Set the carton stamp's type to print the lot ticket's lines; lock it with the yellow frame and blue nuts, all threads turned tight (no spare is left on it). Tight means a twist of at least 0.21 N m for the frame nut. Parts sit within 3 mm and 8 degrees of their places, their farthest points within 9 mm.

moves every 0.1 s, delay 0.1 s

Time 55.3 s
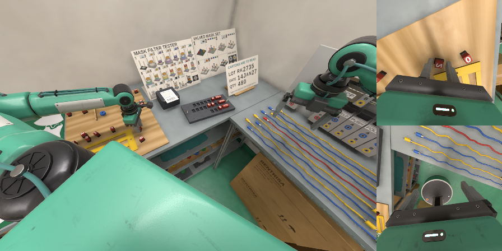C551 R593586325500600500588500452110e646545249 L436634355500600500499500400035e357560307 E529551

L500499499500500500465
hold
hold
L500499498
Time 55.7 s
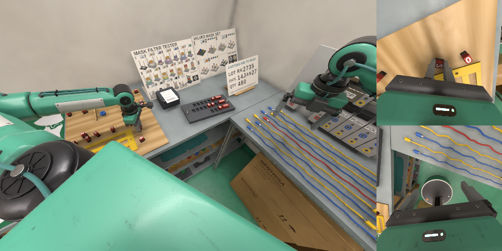C551 R593586325500600500588500452110e646545249 L436634355501600500499500400019e357560307 E529551

hold
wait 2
L500494499
L500488499
L502478500e501505499
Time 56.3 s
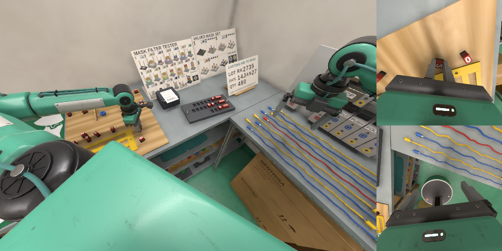C551 R593586325500600500588500452110e646545249 L435634355500600500499500400019e357560307 E529551

L504472501500499501500
L513475506500498501500
L524484512500497500500
L538492521500496500500
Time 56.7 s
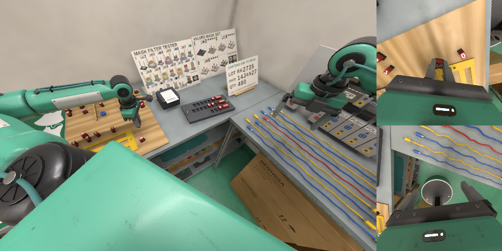C551 R593586325500600500588500452110e647545249 L439624357500600500501500400019e360560313 E529551

L547497527500495500500
L553500530501494500500
L554500530501494500500
L554499530501494500500e552482550
